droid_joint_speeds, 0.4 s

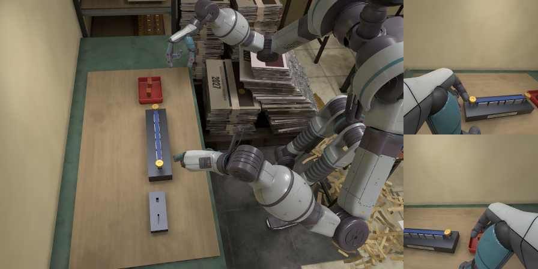R joints 28 32 7 118 56 -82 36, 640 -277 200, 6 61 -79, 99 -10 -1, 38, tips 21 18 153, 21 98 155, 9 55 93. L joints 32 36 -6 119 55 -76 45, 650 200 202, 2 -62 -78, -100 -5 1, 38, tips 22 -18 143, 22 -98 145, 9 -54 93. Torso joints 532. Camera 774 794 1126, -14 -59 -80, -99 16 6

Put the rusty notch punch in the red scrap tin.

done
